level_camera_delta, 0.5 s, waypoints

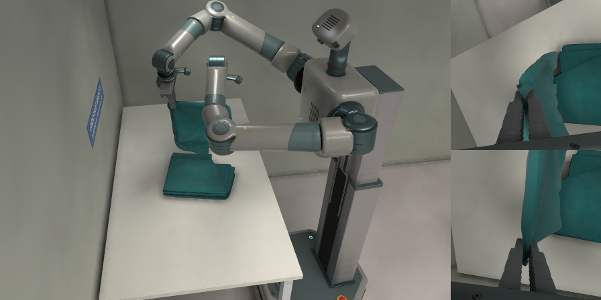R -231 863 1473, 3 94 35, -7 35 -93, 10. L -28 877 1465, 2 94 35, -7 35 -93, 8. Base. Camera 2007, 0 60 80, 100 1 0

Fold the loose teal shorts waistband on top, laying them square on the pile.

R505522567518500499495 L506521568518500498496 B500500500
